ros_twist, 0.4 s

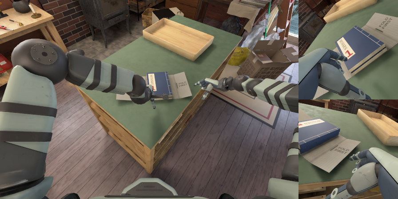R 598 -270 879, -13 53 -84, 97 25 0, 61, tips 13 -11 103, 13 89 104, 5 37 63, -8 34 56. L 529 -19 909, 3 -27 -96, -100 -10 -1, 60, tips 13 10 103, 13 -88 104, 5 -37 63, -9 -33 55. Base. Head 0 54. Camera 128 -2 1457, 58 0 -81, 0 -100 0

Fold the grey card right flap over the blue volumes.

right_twist: {linear: {x: 0.009, y: 0.001, z: -0.070}, angular: {x: 0.00, y: 0.00, z: 0.00}}
right_gripper: {position: 0.061}
right_thumb: {thumb_x: 0.000, thumb_y: 0.000, thumb_z: 0.000}
right_index: {index_x: 0.000, index_y: 0.000, index_z: 0.000}
right_middle: {middle_x: 0.000, middle_y: 0.000, middle_z: 0.000}
right_ring: {ring_x: 0.000, ring_y: 0.000, ring_z: 0.000}
left_twist: {linear: {x: -0.002, y: -0.074, z: -0.057}, angular: {x: -0.07, y: 0.00, z: -0.05}}
left_gripper: {position: 0.061}
left_thumb: {thumb_x: 0.000, thumb_y: 0.000, thumb_z: 0.000}
left_index: {index_x: 0.000, index_y: 0.000, index_z: 0.000}
left_middle: {middle_x: 0.000, middle_y: 0.000, middle_z: 0.000}
left_ring: {ring_x: 0.000, ring_y: 0.000, ring_z: 0.000}
cmd_vel: {linear: {x: 0.000, y: 0.000}, angular: {z: 0.000}}
head: {pan: 0.00, tilt: 0.00}
